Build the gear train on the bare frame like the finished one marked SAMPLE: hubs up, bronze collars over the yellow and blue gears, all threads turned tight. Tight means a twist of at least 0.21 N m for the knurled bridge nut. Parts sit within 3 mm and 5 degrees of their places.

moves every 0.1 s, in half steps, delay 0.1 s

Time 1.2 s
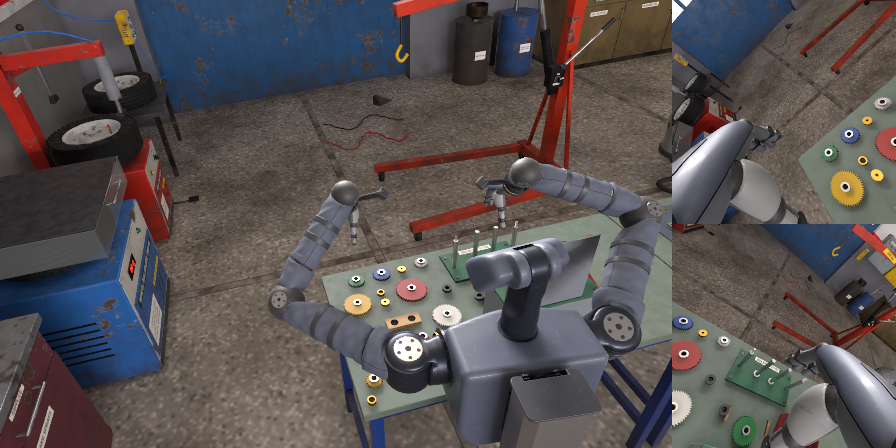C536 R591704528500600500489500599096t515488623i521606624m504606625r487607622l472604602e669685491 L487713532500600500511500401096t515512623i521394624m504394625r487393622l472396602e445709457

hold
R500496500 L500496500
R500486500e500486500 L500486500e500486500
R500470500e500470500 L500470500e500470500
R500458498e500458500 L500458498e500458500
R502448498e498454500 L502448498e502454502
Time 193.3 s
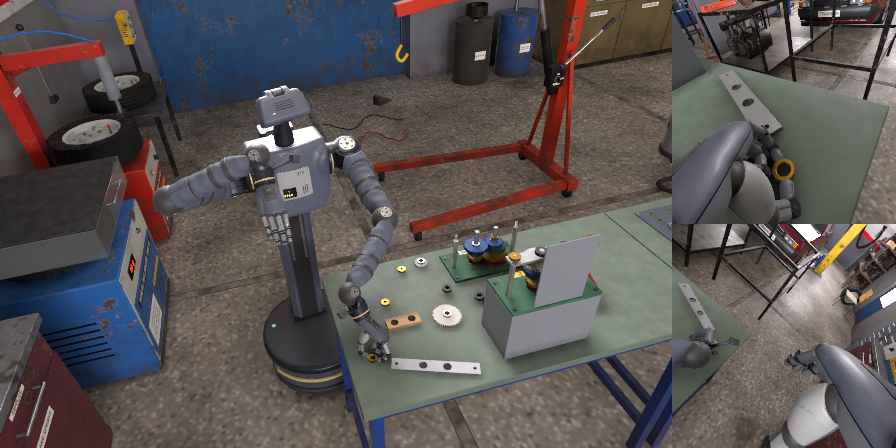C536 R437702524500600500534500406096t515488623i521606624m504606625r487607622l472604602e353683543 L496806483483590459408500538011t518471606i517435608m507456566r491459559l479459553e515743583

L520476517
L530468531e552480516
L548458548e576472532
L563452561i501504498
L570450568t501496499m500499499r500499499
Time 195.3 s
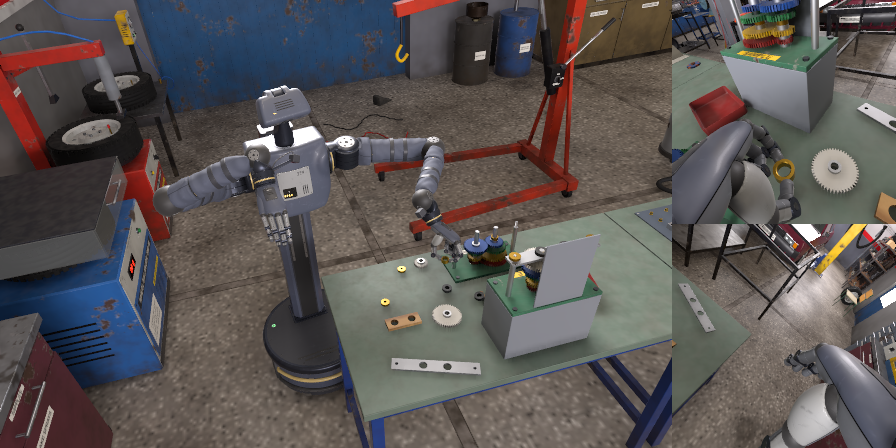C536 R437702524500600500534500406096t515488623i521606624m504606625r487607622l472604602e353683543 L564766551483590460408500538011t518471606i517435608m507456565r490458558l478459552e567719657

L576474575
L576476575
L578480576
L578484576
L571492572e480492557
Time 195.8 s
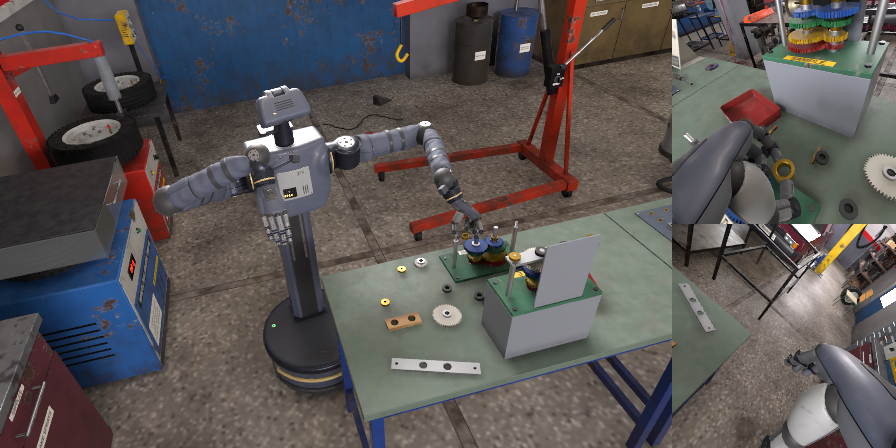C536 R437702524500600500534500406096t515488623i521606624m504606625r487607622l472604602e353683543 L585760572483590460408500538011t518471606i517435608m506456565r490458558l478459552e563713680

L561504563m500500501l501500501e483498546
L543514541
L522520520
L505514507
L500504502
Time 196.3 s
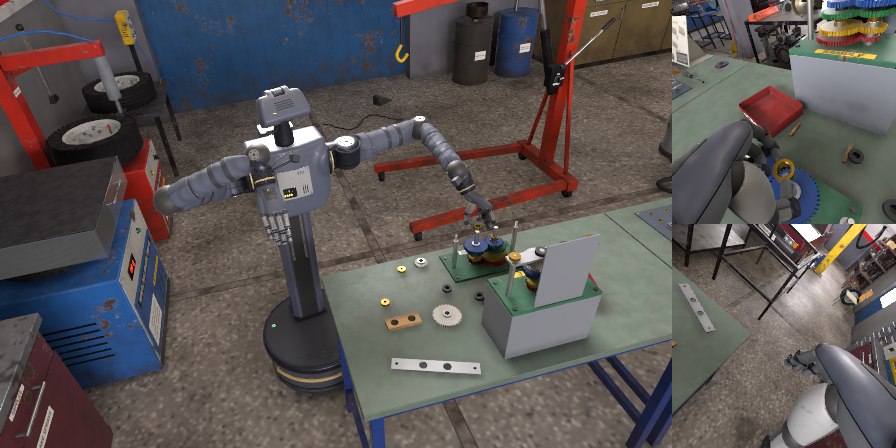C536 R438702524500600500534500406096t515488623i521606624m504606625r487607622l472604602e353683543 L597762584483590460408499538011t518471606i517435608m506456566r490458559l479459553e559712690

hold
L500500500
hold
L500502500496500499500
L498504500493500497500
L498506500491500496500
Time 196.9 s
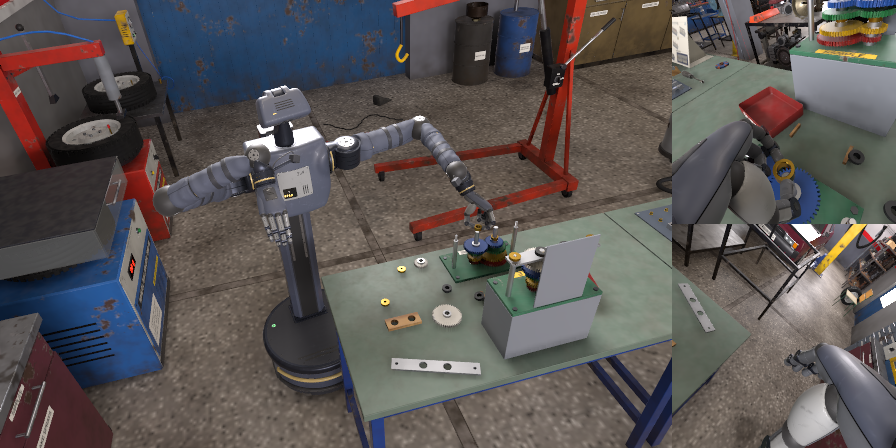C536 R437702524500600500534500406096t515488623i521606624m504606625r487607622l472604602e353683543 L597763584484589458408501538011t518471606i517435608m506456566r490458559l479459553e558712690

L498508500491500496500
L498510500
L498510500
L500510500
L500510500
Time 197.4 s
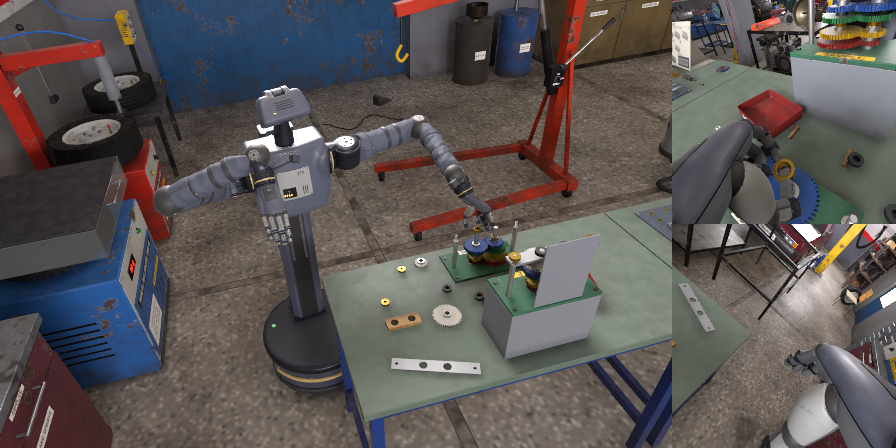C536 R437702524500600500534500406096t515488623i521606624m504606625r487607622l472604602e353683543 L596765584486588454408505538011t518471606i517435608m506456566r490458559l479459553e558711692

L500510500
L500508500
hold
hold
hold
L500508500
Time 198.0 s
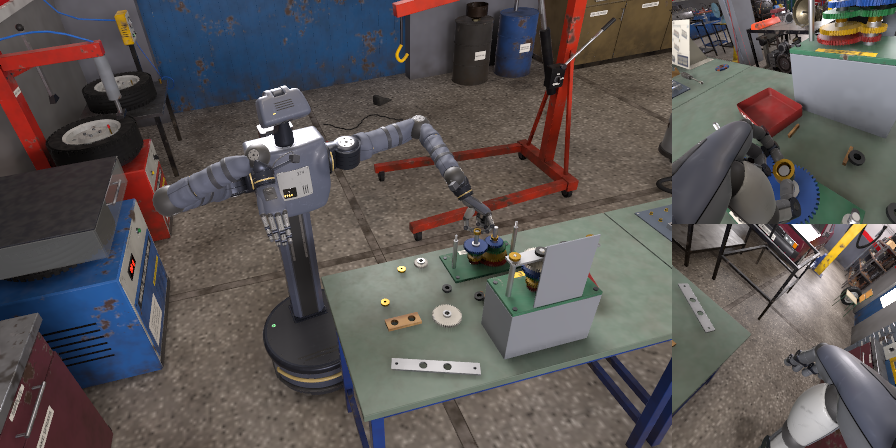C536 R437702524500600500534500406096t515488623i521606624m504606625r487607622l472604602e353683543 L597767583486588454408505538011t518471606i517435608m506456566r490458559l479459553e558711691

L498520500
L498534500
L500542500
L500538500
L498526500
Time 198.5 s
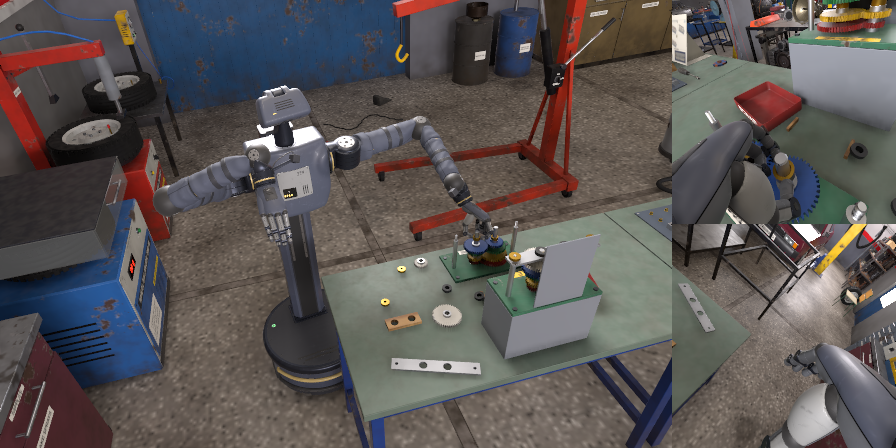C536 R438702524500600500534500406096t515488623i521606624m504606625r487607622l472604602e353683543 L596775583486588454408505538011t518471606i517435608m506456566r490458559l479459553e559712690

L498518500
L500514500
hold
hold
L500500500500498502500i500503499
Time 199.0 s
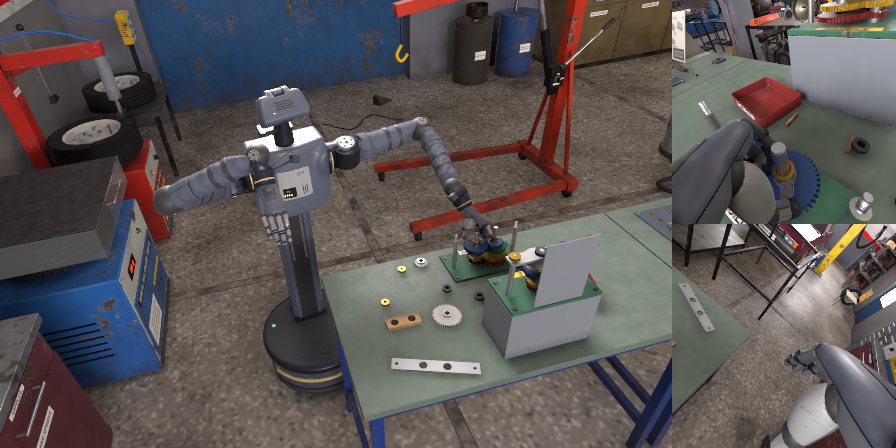C536 R437702524500600500534500406096t515488623i521606624m504606625r487607622l472604602e353683543 L596779583486588454408505538011t518471606i517435608m506456566r490458559l479459553e559712688

L500498500t500499500i500501500
Lt500501500i500499500
L500494500t500503500i500498500
L498484500t500504501i500497500
L498472500t499505501i499496499
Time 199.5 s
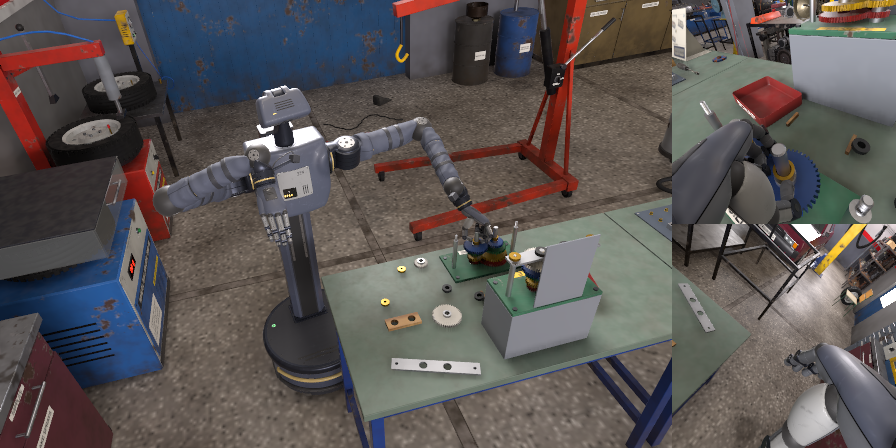C536 R437702524500600500534500406096t515488623i521606624m504606625r487607622l472604602e353683543 L596778583485588454407504537013t518473606i517433608m506456566r490458559l479459553e559712688

L500448498t499504500i499495500m500501504r500501503l500501502
L498430490m500500505r500502503l500502503
L491442455502502500500t500502499m500500506r500502504l501502503
L484472418506502497500t500501500m500500504r500501503l501501503
L476502399513500495500m500500503
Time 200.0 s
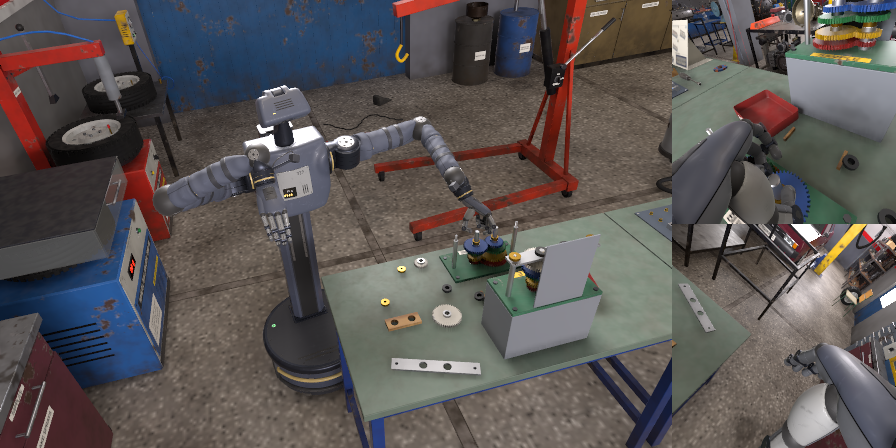C536 R437702525500600500534500406096t515488623i521606624m504606625r487607622l472604602e353683543 L595765577485588455408504538021t517478606i517428608m506456572r490460562l479461556e559712688

L470522396517498495500r500500502l500500502
L462530401519498494500m500500501r500500502
L457536406523500491500l500500501e515518379
L452540412525500491500l500499501e505516377
L449544414525498491500r500499501e494518377
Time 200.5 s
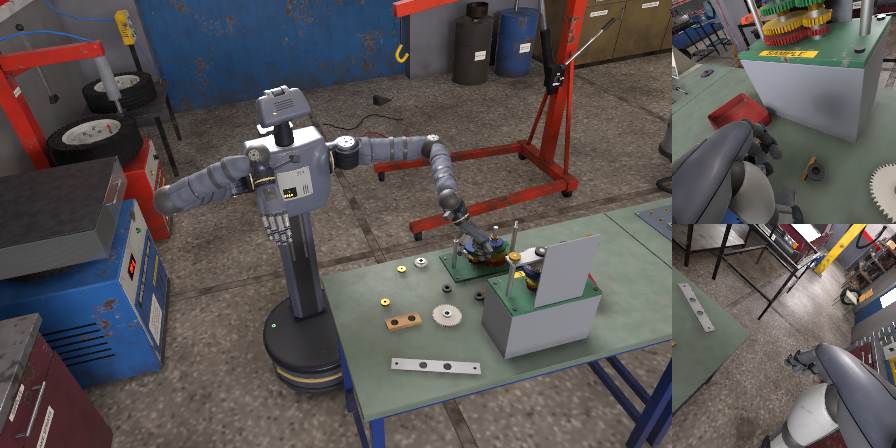C536 R437702524500600500534500406096t515488623i521606624m504606625r487607622l472604602e353683543 L586772551490595472408502538021t517478606i517428608m506456574r490460565l479462559e567718659

L444552419525498491500e484518377
L440552422525500491500e474516377
L437554429521500492500
L435556437519500492500
L441558448515500495500
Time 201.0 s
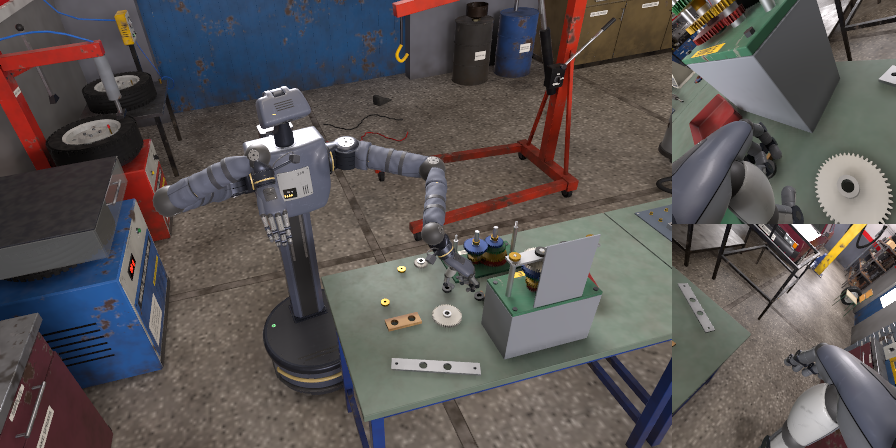C536 R437702524500600500534500406096t515488623i521606624m504606625r487607622l472604602e353683543 L571786531497600493407500538021t517478606i517428608m506456574r490460566l479461559e562723626

L449554457509500496500
L466544474
L483530487
L493514497500500500500
hold
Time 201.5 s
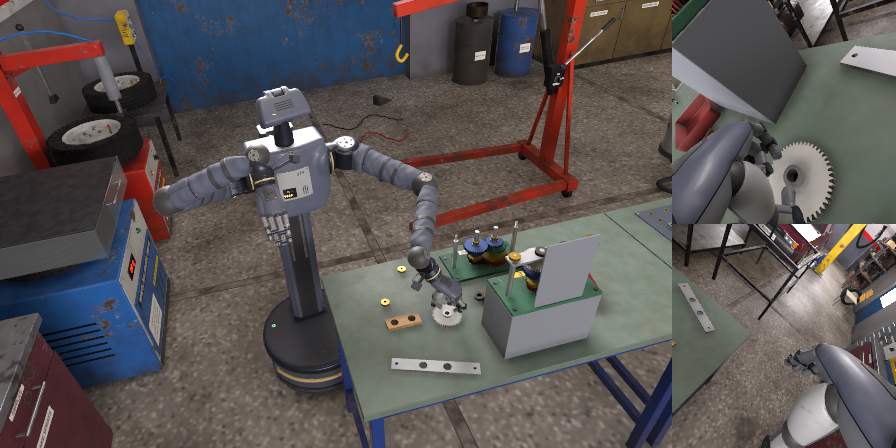C536 R437702524500600500534500406096t515488623i521606624m504606625r487607622l472604602e353683543 L561798523500600500407500538021t517478606i517428608m506456574r490460566l479461559e553729610

hold
L500500500
hold
hold
L502500500
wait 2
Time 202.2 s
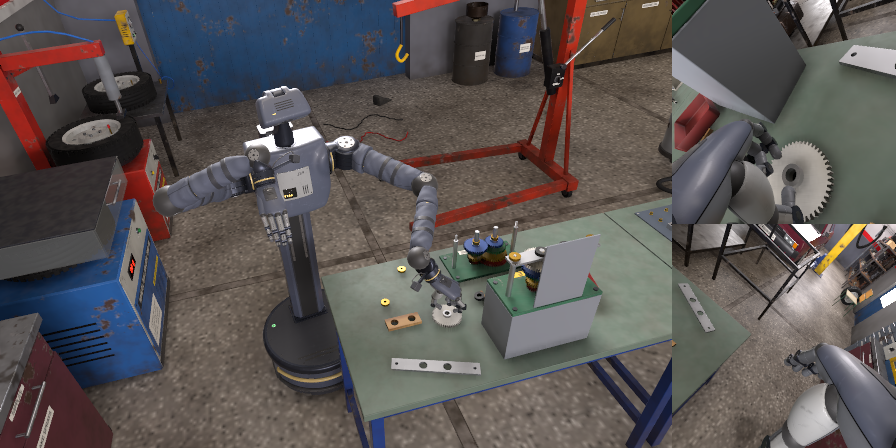C536 R437702524500600500534500406096t515488623i521606624m504606625r487607622l472604602e353683543 L561798523500600500407500538021t517478606i517428608m506456574r490460566l479461559e553730610

hold
L500508500
L500514500
L500520500
L498524500
L498520500
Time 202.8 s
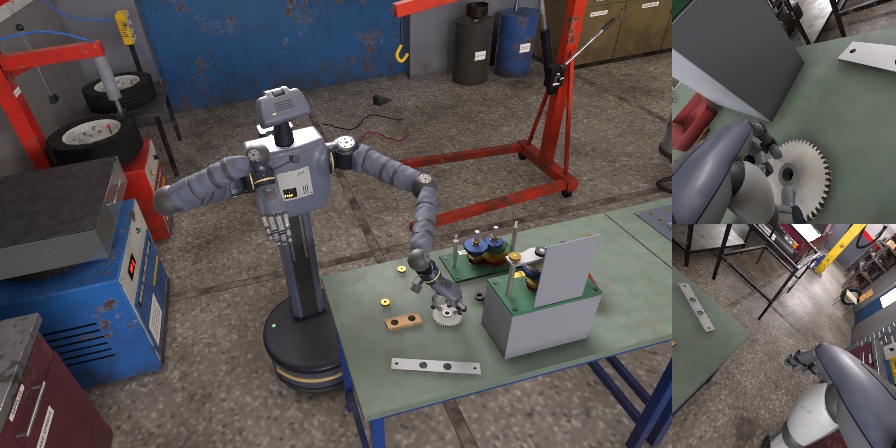C536 R437702524500600500534500406096t515488623i521606624m504606625r487607622l472604602e353683543 L561801523500600500407500538021t517478606i517428608m506456574r490460566l479461559e552731610

L500514500
hold
hold
hold
Lt500496500i500504501
Lt500488500i501511501
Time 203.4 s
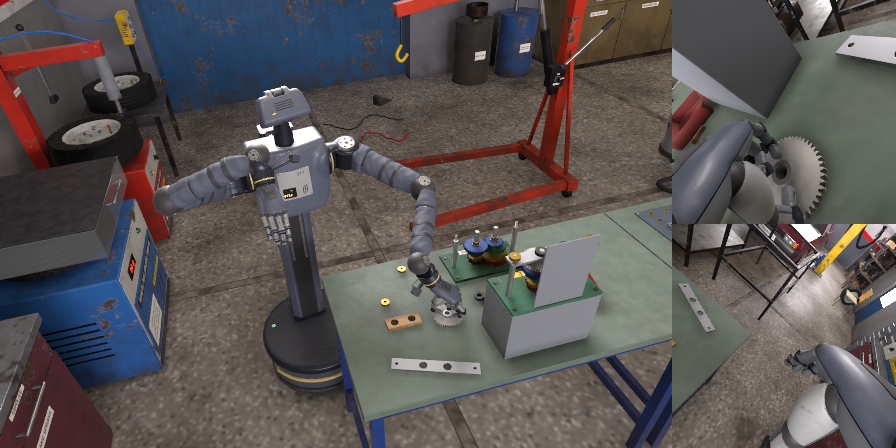C536 R437702524500600500534500406096t515488623i521606624m504606625r487607622l472604602e353683543 L561803523500600499407500538021t517478606i517428607m506456574r490460566l479461559e552732609

Li501511501
Lt500492500i501510500
Lt501495496i501506496m500500499r500500499l500500499
Lt502486491i503515490m500500497r500500497l500500497
Lt503478487i505521485l501500497
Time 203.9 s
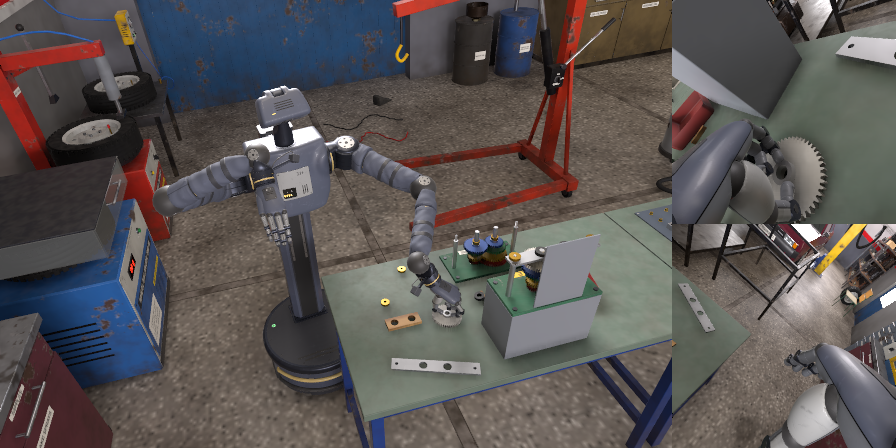C536 R437702524500600500534500406096t515488623i521606624m504606625r487607622l472604602e353683543 L561803523500600499407500538012t517473608i517435609m506456574r490460566l479461559e552732609

L498504500i504520488m500500497r500500497
Lt503475488i505523487m500500497r500500497l501499498
Lm500500497l500500498
Lm500500497r500500497l500500498
Lt503475487i505524486m500500497r500500497l500500498
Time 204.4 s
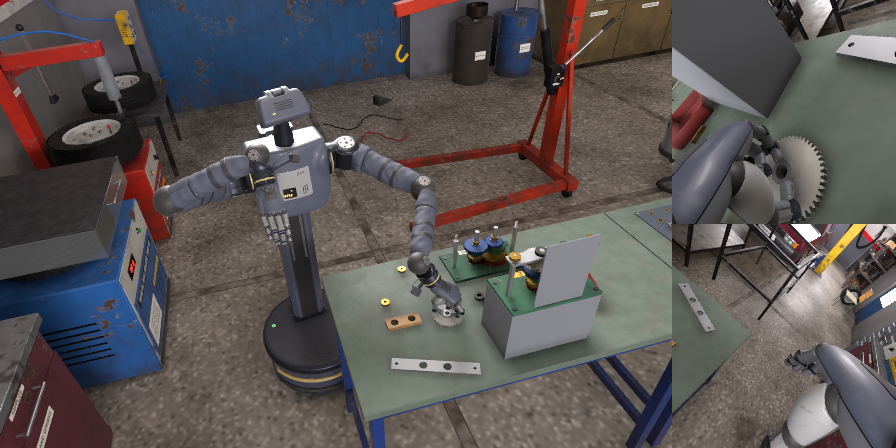C536 R437702524500600500534500406096t515488623i521606624m504606625r487607622l472604602e353683543 L561803523500600499407500538012t517472607i518435608m507456569r490460561l479460555e552732609

hold
Lm500500497r500499497l500499498
hold
hold
Lm500499498r499499499l500499499
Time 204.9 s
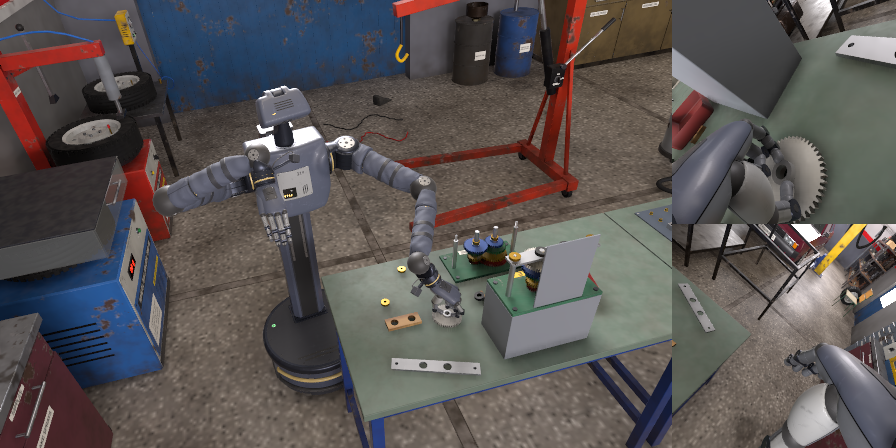C536 R437702524500600500534500406096t515488623i521606624m504606625r487607622l472604602e353683543 L561803523500600499407500538012t517472607i518435608m507456564r491459557l479459552e552732609

hold
hold
Lr500499499
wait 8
L502498502e502490500
L505490505
L517472513
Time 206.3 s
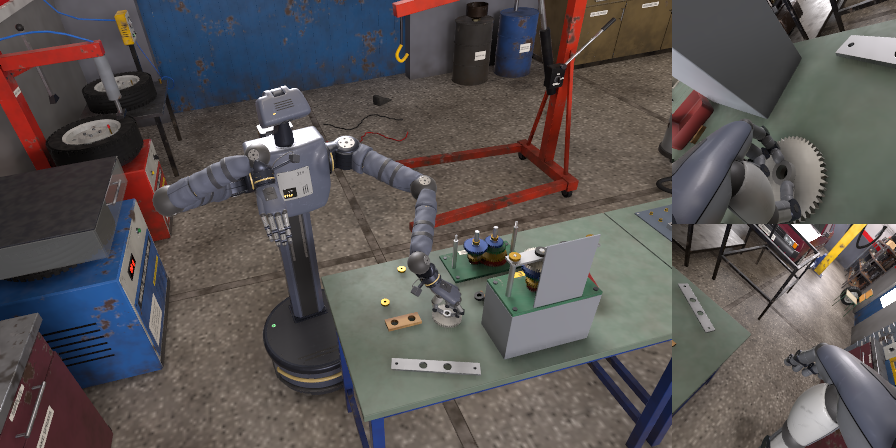C536 R437702524500600500534500406096t515488623i521606624m504606625r487607622l472604602e353683543 L561803523500600500407500538012t517473607i518435608m507455563r490458556l478458551e552732609

L527452521
L541432535
L550424549
L558422556
L559426560
